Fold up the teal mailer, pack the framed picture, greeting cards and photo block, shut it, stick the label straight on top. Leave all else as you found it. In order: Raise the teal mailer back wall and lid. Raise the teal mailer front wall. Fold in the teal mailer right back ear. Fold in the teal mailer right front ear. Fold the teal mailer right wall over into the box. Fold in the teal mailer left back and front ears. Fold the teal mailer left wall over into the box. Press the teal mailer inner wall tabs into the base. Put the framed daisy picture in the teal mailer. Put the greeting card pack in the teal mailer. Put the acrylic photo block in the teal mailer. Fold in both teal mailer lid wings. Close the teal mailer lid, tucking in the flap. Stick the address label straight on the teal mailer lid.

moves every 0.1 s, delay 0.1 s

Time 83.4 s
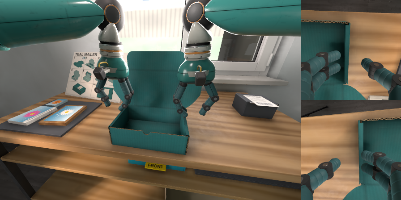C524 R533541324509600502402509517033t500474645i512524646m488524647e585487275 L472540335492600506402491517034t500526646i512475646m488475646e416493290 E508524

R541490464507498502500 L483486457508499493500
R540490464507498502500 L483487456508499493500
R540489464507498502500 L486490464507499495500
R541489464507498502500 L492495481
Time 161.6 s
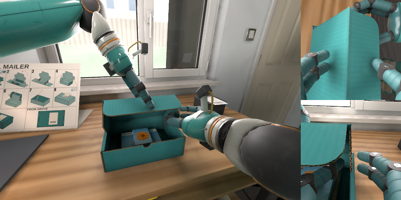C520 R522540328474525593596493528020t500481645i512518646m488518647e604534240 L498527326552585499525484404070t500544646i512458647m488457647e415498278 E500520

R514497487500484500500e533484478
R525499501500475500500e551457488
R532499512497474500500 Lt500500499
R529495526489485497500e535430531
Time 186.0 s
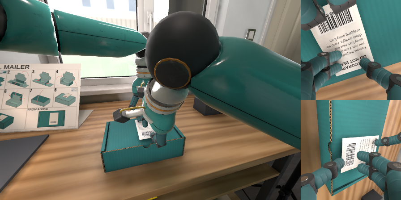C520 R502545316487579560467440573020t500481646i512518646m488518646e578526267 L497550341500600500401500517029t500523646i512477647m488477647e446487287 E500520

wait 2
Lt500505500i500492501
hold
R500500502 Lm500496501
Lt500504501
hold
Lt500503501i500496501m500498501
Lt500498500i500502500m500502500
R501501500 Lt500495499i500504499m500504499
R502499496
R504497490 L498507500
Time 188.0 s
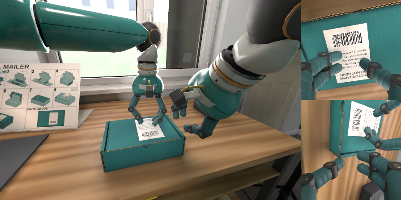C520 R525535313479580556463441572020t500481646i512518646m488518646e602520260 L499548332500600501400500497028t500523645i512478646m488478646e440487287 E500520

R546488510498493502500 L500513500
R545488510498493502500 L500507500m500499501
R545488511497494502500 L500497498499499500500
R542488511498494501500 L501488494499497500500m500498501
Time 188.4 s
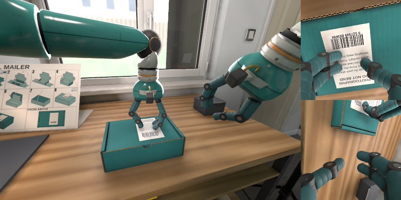C520 R542530317472581552458442569020t500481646i512518646m488518646e619512251 L499551332500600501400500497029t500524645i512478646m488478646e441489287 E500520

R525491506499496501500 L504485483500488500500
R509497501 L506491472500482500500
L504503478499487500500m500501500
L501510492499495500500m500501500
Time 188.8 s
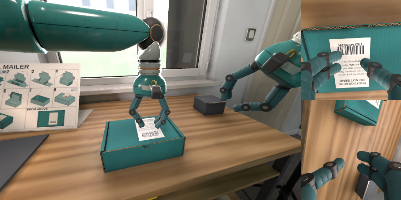C520 R555526320467582547454442567020t500481646i512518646m488518646e626506245 L501546325500600501402500481030t500524646i512477646m488477647e437488286 E500520

L501515499
L501517500
L500512500
L499506500m500499501
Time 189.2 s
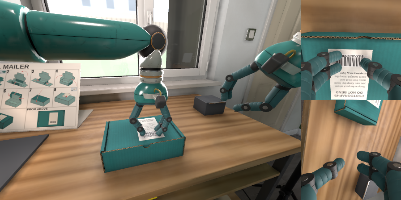C520 R555526320467582547454442568020t500481646i512518646m488518646e626506245 L502551323500600500403500477030t500524646i512477646m488478646e438491286 E500520

L498496503499502500500m500498501
L497487509499506500500
L494485522500513500500
L492491532500520500500
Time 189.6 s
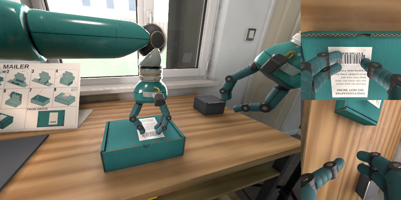C520 R555526320467582547454443568020t500481646i512518646m488518646e626507245 L501548325500600500402500481030t500524646i512477646m488477647e438489286 E500520

L491497537500524500500
L492499535500523500500
L495504523500515500500
L498510508
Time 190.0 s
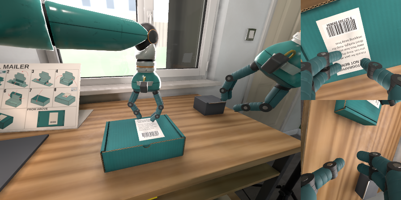C520 R555526320467582547454442568020t500481646i512518646m488518646e626506245 L497546339500600500401500512030t500524646i512477646m488477647e444485287 E500520

L500516501
L500517500
L500512500
hold
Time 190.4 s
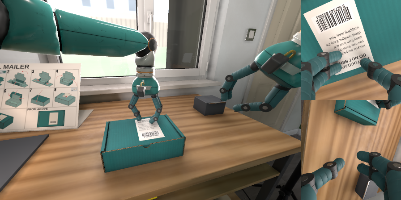C520 R555526320467582548454442567020t500481646i512518646m488518646e626507245 L497550341500600500401500517030t500524645i512477646m488477646e447487287 E500520

hold
hold
hold
hold
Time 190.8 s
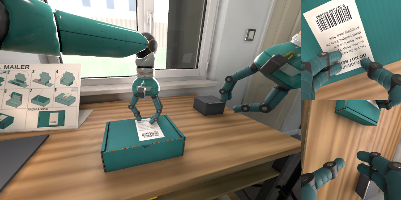C520 R555526320467582547454443568020t500481646i512518646m488518646e626507245 L497551342500600501401500517030t500525645i512477646m488477646e447487287 E500520

hold
hold
Lt500499501
R501499502
hold
Lt500499501m500499502
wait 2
L499496500t500509500i500491500m500489501
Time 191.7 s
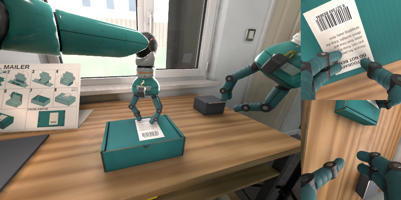C520 R556526320467582547454442568020t500481646i512518646m488518646e626507245 L497550342500600501401500517030t500524646i512477646m488478647e447487287 E500520

L497484498t500517500i500484500m500479500e491489502
L486480490502497500500i500486500
L474484479504494500500t500508499m500491499
R499501499 L465490471505491500500m500500499
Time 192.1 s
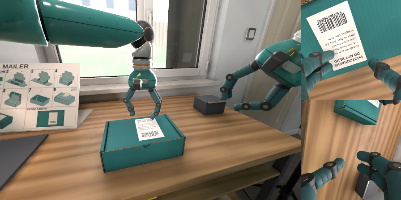C520 R556525320467582548454442567020t500481646i512518646m488518646e626506245 L493544338499600503401499514060t500539646i512464646m488460647e441484287 E500520

L460489468505490500500m500503500
L457488466506489500500
L456488465506488500500
L455487464506488500500
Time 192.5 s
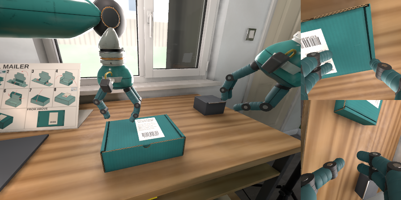C520 R556526320467582547454442568020t500481646i512518646m488518646e626506245 L476539325499599513400499499061t500539645i512462646m488462647e415483282 E500520

L455488464506489500500
L455487464506489500500
L456487465506488500500e456484467
L463489471505490500500
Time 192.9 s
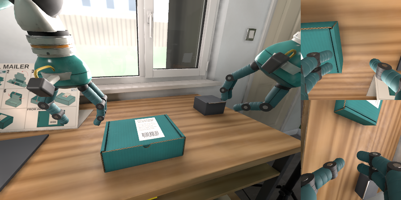C520 R556526320467582547454442568020t500481646i512518646m488518646e626506245 L457533310496597522402500482061t500540645i512462646m488462647e393480271 E500520

L480495484
L494500495500498500500
hold
hold
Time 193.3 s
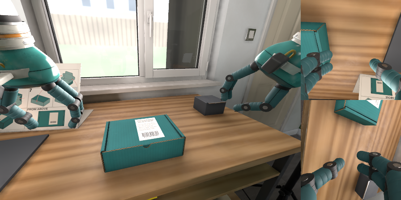C520 R556526320467582547454442568020t500481646i512518646m488518646e626506245 L450531304494596526403501476061t500540645i512462646m488462647e384476262 E500520

hold
L500500500
hold
hold
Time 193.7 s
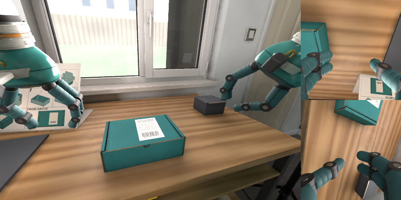C520 R556526320467582547454442568020t500481646i512518646m488518646e626506245 L450531304494597525403501475061t500540645i512462646m488462647e384476262 E500520

hold
hold
hold
hold
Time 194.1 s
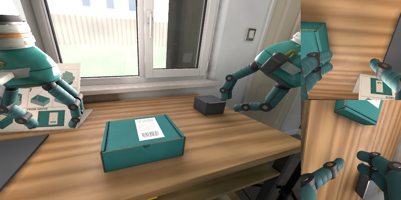C520 R556526320467582547454442568020t500481646i512518646m488518646e626506245 L450531304494597525403501475061t500540645i512462646m488462647e384476262 E500520

done
